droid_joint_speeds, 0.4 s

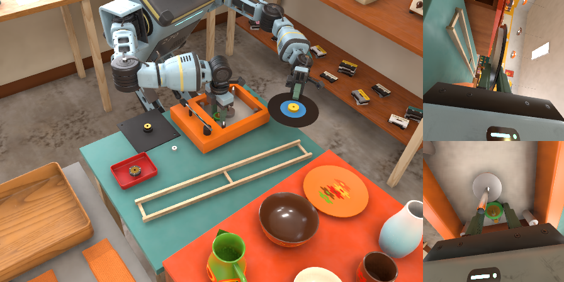R joints 130 44 -94 97 -86 90 -23, 552 -238 35, 1 0 -100, 97 -24 1, 43. L joints 118 9 -93 46 11 28 -14, 765 -73 132, 43 -90 -1, 1 0 100, 13. Torso joints 298. Camera 1231 -1097 1030, -44 54 -72, 75 66 3

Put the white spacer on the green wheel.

[0.04, -0.01, 0.03, 0.00, 0.03, 0.05, 0.01, 0.54, 0.00, 0.00, 0.00, 0.01, 0.00, 0.00, 0.00, 1.00, 0.000]
